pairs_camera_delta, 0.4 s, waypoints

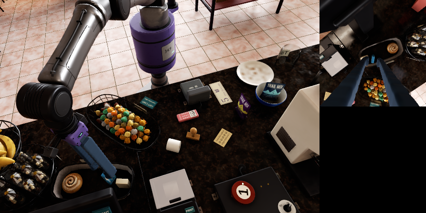R -219 231 812, 9 59 80, -88 -33 34, 46. Camera 1847, -9 -59 -80

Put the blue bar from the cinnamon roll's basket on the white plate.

position x=+3 y=+18 z=+24 rotation rx=-0.1 ry=-0.5 rz=-0.4
